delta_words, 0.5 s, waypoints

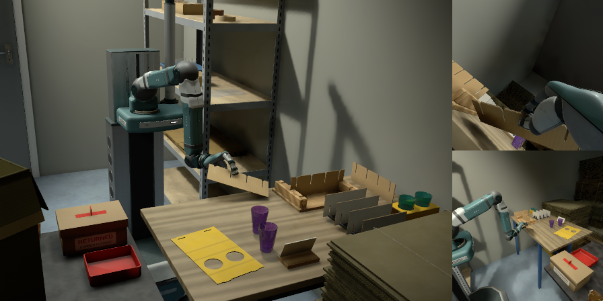R 59 680 1630, 60 43 -68, 28 -90 -33, 0, tips 15 38 124, 20 51 126, 4 52 125. Base. Camera 760, 1 34 94, 100 -4 0

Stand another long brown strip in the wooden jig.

R right 25 up 43 near 30 tipaway 30 cw 1 tipleft 6t501508498i500493497m500497499 B500500500
